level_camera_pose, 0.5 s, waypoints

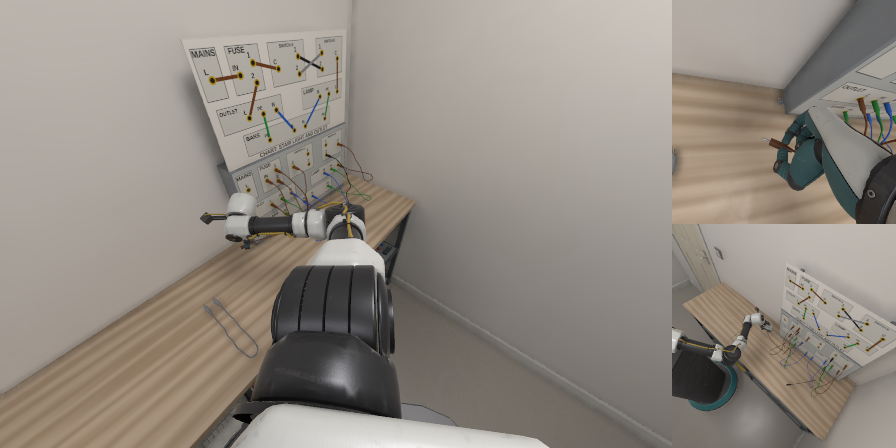R -320 618 541, 0 96 -26, -34 25 91, 0, tips 19 36 106, 19 56 108, 7 45 63, -10 43 56, -22 41 51. Base. Head -84 43. Camera 750, 0 68 73, 100 0 0
R420655385500596474466525591000t500500500i500500500m500500500r500500500l500500500 B500500500 E500500

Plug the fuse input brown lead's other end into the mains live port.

R424642400489599501510500600000t503518489i504483488l501500500 E501500
